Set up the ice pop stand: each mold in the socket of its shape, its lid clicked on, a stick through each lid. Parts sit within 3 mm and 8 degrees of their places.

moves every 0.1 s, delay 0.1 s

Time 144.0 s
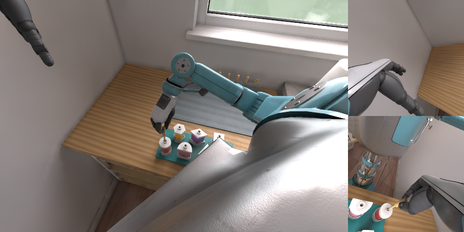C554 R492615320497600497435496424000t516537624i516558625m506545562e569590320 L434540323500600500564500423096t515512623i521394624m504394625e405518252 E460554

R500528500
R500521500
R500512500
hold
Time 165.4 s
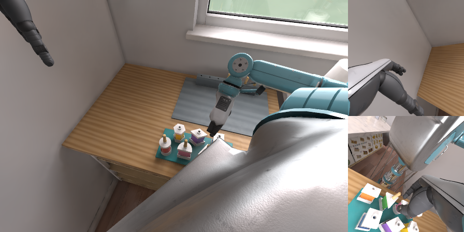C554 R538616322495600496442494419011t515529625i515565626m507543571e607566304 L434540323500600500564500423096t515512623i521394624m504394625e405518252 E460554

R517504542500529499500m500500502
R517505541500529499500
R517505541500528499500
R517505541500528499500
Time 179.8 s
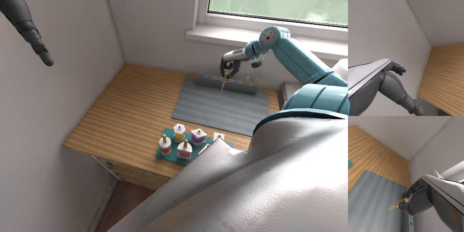C554 R558610385500600501422500563000t515536623i516558625m506545563e604570306 L434539323500600500564500423096t515512623i521394624m504394625e406518252 E460554

R461498462499475501500
R461498462499474501500
R462498463500474501500
R462498463500474502500e497494510
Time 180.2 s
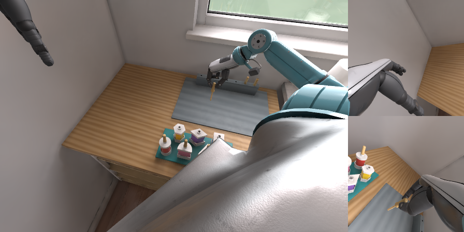C554 R542609368500600500405500530000t515536623i516558625m506545563e604570306 L434539323500600500564500423096t515512623i521394624m504394625e406518252 E460554

R462498462499474502500e496492513
R462498463499474501500
R461498463500475501500
R461499463500475501500
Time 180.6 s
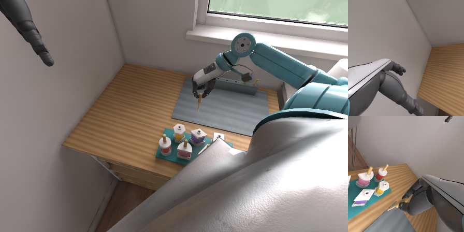C554 R527608355499600500400499497000t515536623i516558625m506545563e602567311 L434540323500600500564500423096t515512623i521394624m504394625e405518252 E460554

R463500465500476501500
R470504472500480501500
R478507479500485502500
R488506489499492502500
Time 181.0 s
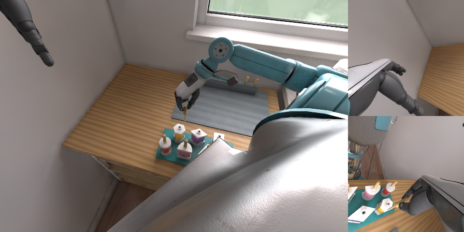C554 R511609338500600500408500460000t515536623i516558625m506545563e595567320 L434540323500600500564500423096t515512623i521394624m504394625e406518252 E460554

R495502496
hold
hold
R500501502499500501500
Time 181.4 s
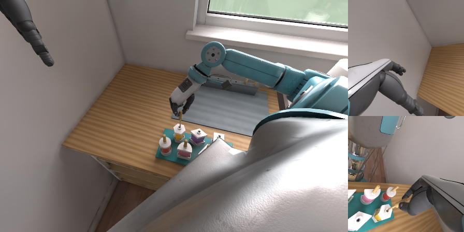C554 R507610335498600499412498453000t515536623i516558625m506545563e592570321 L434540323500600500564500423096t515512623i521394624m504394625e405518252 E460554

R499504503499500502500
R499512502499500502500
R500521501
R500529500
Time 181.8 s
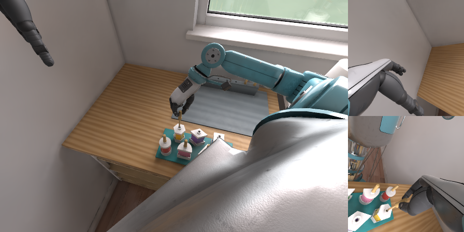C554 R507611336496600498412496453000t515536623i516558625m506545563e592571320 L434540323500600500564500423096t515512623i521394624m504394625e405518252 E460554

R500532500
R500529500
R500521500
R500512500
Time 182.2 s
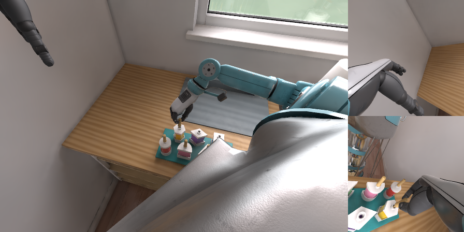C554 R507625336496600497412495453000t515536623i516558625m506545563e591576317 L434540323500600500564500423096t515512623i521394624m504394625e405518252 E460554

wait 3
Rt501506499i501493498
Rt500502499i500498499
Rt500499500i500501500
Rt500499500i500501500
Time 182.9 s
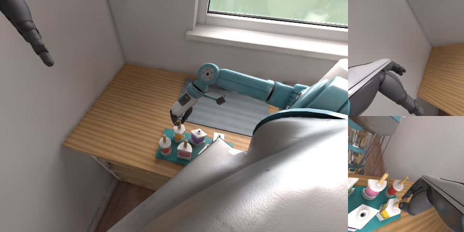C554 R507628336496600498412495453001t515536624i516558625m506545563e590578317 L434540323500600500564500423096t515512623i521394624m504394625e405518252 E460554

Rt500498500i500502500
Rt500498500i500502500
hold
Ri499502500m500500502
R501497500t500497500i499504500
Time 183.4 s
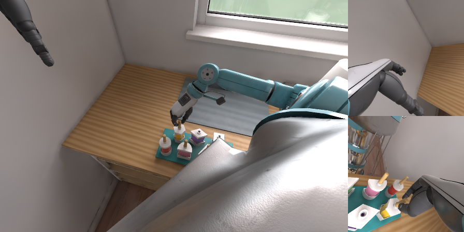C554 R507628336496600498412495453005t515533624i516561625m506544563e590578317 L434540323500600500564500423096t515512623i521394624m504394625e405518252 E460554

R503484502500504500500t500496500m500499507
R508473507500508500500t500496501m500499504
R521478517500516500500m500500503e523477494
R534489528499523500500t500500501m500500506e528478485
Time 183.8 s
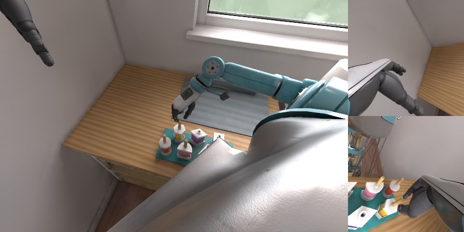C554 R509622337496600498409495459009t515530624i515565625m507543569e593573317 L434540323500600500564500423096t515512623i521394624m504394625e406518252 E460554

R541498533499526500500t501500500m500500502e526486478
R542502534499527499500m500500502
R542503534499527499500m500500502
R542503535500527499500
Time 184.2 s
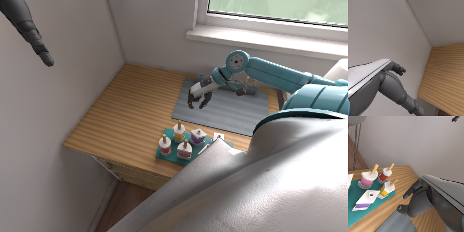C554 R527619352495600498400495499010t515529624i515565625m507543572e604567309 L434540323500600500564500423096t515512623i521394624m504394625e405518252 E460554

R542504535500528499500
R542504535500528499500
R542504535500528499500
R542505535500527499500
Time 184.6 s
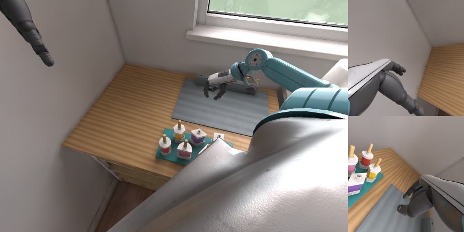C554 R545621367495600500408496539010t516529624i515565625m507543574e607570300 L434540323500600500564500423096t515512623i521394624m504394625e405518252 E460554

R542504535500527499500
R542504535499528499500e501498501
R542504534499528499500
R542504535500527498500
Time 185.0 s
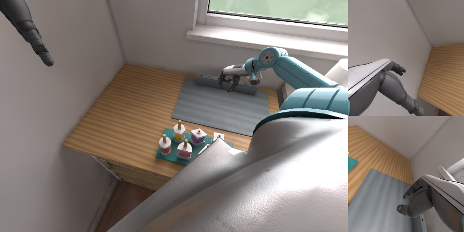C554 R561622379496600500427497568010t516529624i515565625m507543574e607570298 L434540323500600500564500423096t515512623i521394624m504394625e405518252 E460554

R542504535500527498500
R542504535500528499500
R541504535500528499500
R541504535500528498500
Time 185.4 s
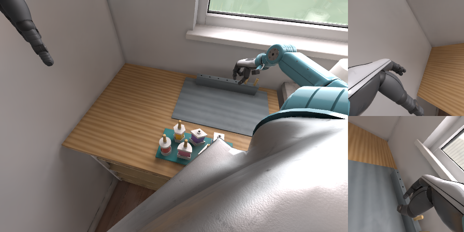C554 R581623396497600500465499594010t516529624i515565625m507543574e606569303 L434539323500600500564500423096t515512623i521394624m504394625e406518252 E460554

R541504535499527498500
R539505534500526498500
R532509527500521498500
R522514519500515498500
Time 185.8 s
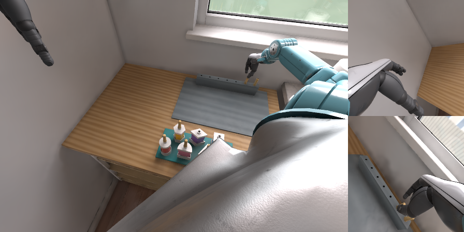C554 R598625410499600500502500600010t516529624i515565625m507543574e601566313 L434539323500600500564500423096t515512623i521394624m504394625e406518252 E460554

R511510510500508498500
R503505503500503499500
hold
hold
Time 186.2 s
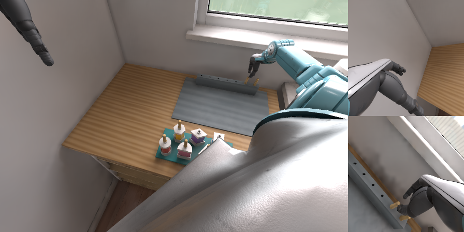C554 R603628413500600500513500599010t516529624i515565625m507543574e596567319 L434539323500600500564500423096t515512623i521394624m504394625e406518252 E460554

hold
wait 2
R500501501
hold
hold
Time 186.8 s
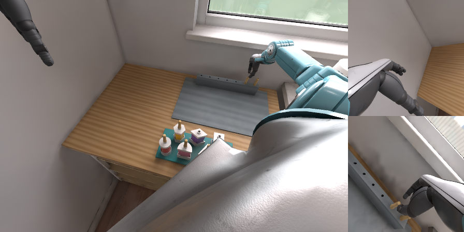C554 R603629413500600500513500599010t516529624i515565625m507543574e596567319 L434539323500600500564500423096t515512623i521394624m504394625e406518252 E460554

hold
R499509499
R499518499t499502500i500498500
R500520500t500505500i501496500
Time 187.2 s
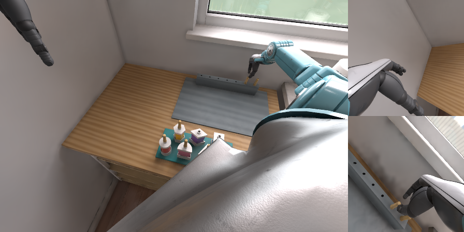C554 R603630413500600500512500599010t516529624i515565625m507543574e595568319 L434539323500600500564500423096t515512623i521394624m504394625e406518252 E460554

R500516501
R500510500t500504500i500496500
Rt500504500i500496500
Ri500496500
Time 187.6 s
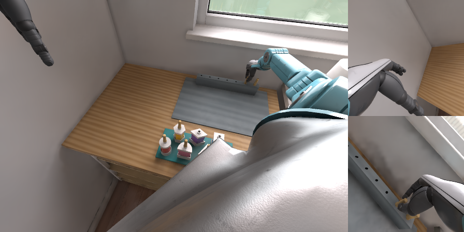C554 R602637413500600500512500599004t516533624i516561625m507543574e592571320 L434539323500600500564500423096t515512623i521394624m504394625e406518252 E460554

Rt500502499i500498499
Rt500506498i501494498m500500498
Rt501510497i502491497m500500497
hold
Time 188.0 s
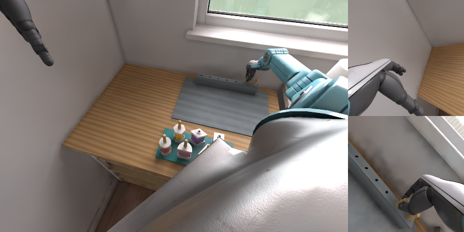C554 R603637413500600500512500599001t515535624i516559625m507543574e592571320 L434539323500600500564500423096t515512623i521394624m504394625e406518252 E460554

Rm500500497
Ri501491497m500500497
Rm500500497
Rm500500497
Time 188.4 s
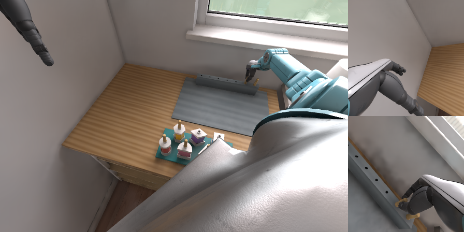C554 R603637413500600500512500599000t516536624i517559625m507543570e592571320 L434539323500600500564500423096t515512623i521394624m504394625e406518252 E460554

hold
R501491500m500500497
R501475500
R500460500m500500497
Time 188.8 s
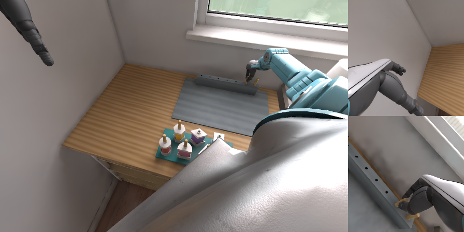C554 R603636413500600500513500599000t515536624i516558625m507543567e593570320 L434539323500600500564500423096t515512623i521394624m504394625e406518252 E460554

R500452500e520473494
R494455494500495500500e520477490
R483467483500486501500m500501498
R476481473500478501500
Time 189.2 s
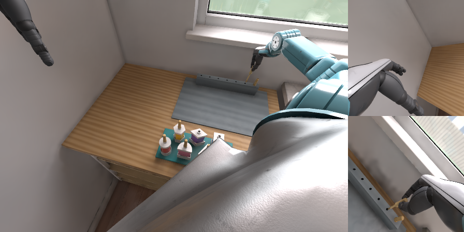C554 R602618413501600500510500600000t515536624i516558625m507544564e601561317 L434539323500600500564500423096t515512623i521394624m504394625e406518252 E460554

R473490467500473500500
R471495465499471500500
R470497465499470500500
R469498465499470501500
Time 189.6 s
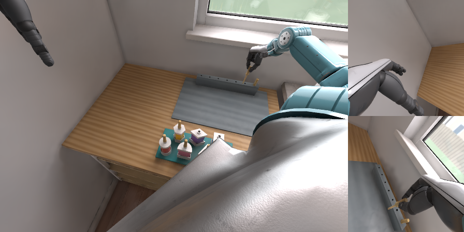C554 R590612400501600500474500597000t515536624i516558625m507545563e607565306 L434540323500600500564500423096t515512623i521394624m504394625e405518252 E460554

R469498465499470501500
R469498465499470501500
R469499465499470501500
R469499465499470501500e502502492
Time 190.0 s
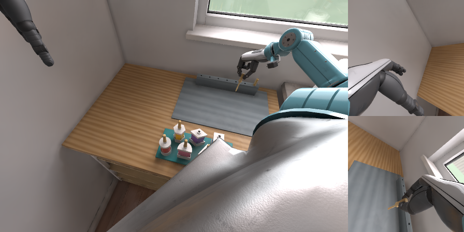C554 R577610385501600500435500576000t515536624i516558625m507545563e608568299 L434540323500600500564500423096t515512623i521394624m504394625e405518252 E460554

R469499465499470501500e502500495
R469498465500470501500e501500497
R469498465500470501500
R469498465499470501500
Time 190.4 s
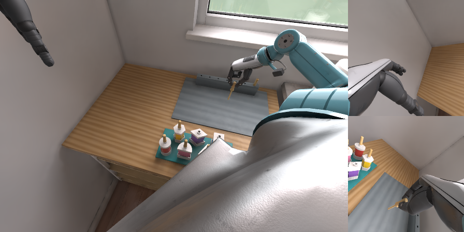C554 R564609370500600500409500542000t515536624i516558625m507545563e609569296 L434540323500600500564500423096t515512623i521394624m504394625e405518252 E460554

R469499465499470501500
R468499465499470502500
R468498465499470502500
R469498465499470501500e498492514
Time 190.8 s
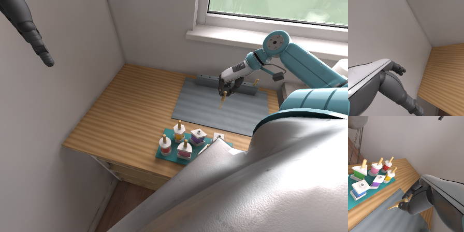C554 R551609355500600500400500499000t515536624i516558625m507545563e609568298 L434540323500600500564500423096t515512623i521394624m504394625e405518252 E460554

R469499465500470501500e497489518
R469499465500470501500
R469499466500471501500
R472502470499474501500
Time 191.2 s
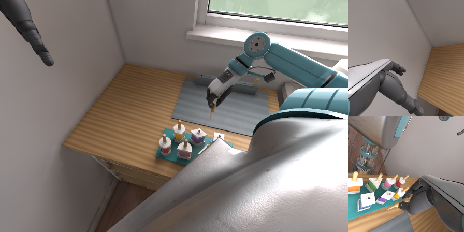C554 R539608342499600500408499461000t515536624i516558625m507545563e608564305 L434539323500600500564500423096t515512623i521394624m504394625e406518252 E460554

R478507477499480501500
R487508486500487501500
R495505493
R499501498
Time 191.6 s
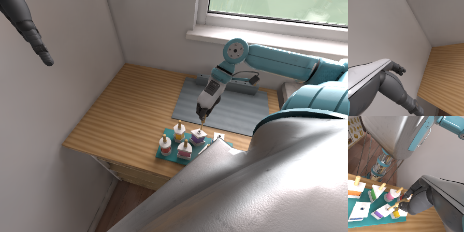C554 R528610330499600499428499431000t515536624i516558625m507545563e604558314 L434539323500600500564500423096t515512623i521394624m504394625e406518252 E460554

hold
hold
R499501502
R499504502500500501500
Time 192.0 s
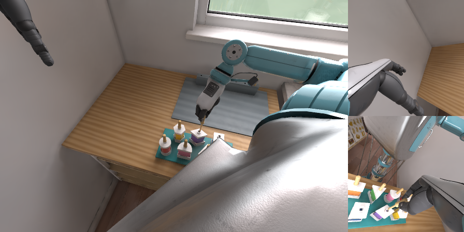C554 R528610330499600499428498430000t515536624i516558625m507545563e604558314 L434539323500600500564500423096t515512623i521394624m504394625e406518252 E460554

R499512501
R499520501e498500502
R500528501
R500532500501500500500
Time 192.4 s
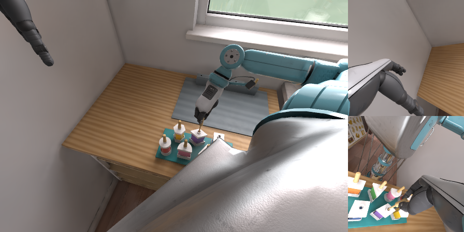C554 R527615330498600499428498430000t515536624i516558625m507545563e603558315 L434540323500600500564500423096t515512623i521394624m504394625e405518252 E460554

R500529500
R500521500
R500511500
hold
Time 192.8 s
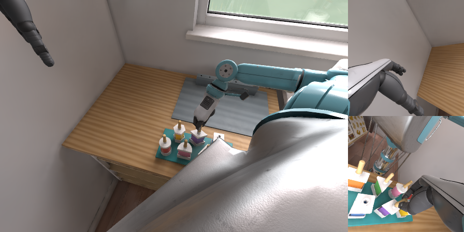C554 R527626330498600499428498430000t515536624i516558625m507545563e602563314 L434540323500600500564500423096t515512623i521394624m504394625e405518252 E460554

hold
R500501500t502507498i501494498
Rt500502499i500498499
Rt500499500i500501500
Rt500498500i500501500
Rt500498500i500502500
Rt500498500i500502500
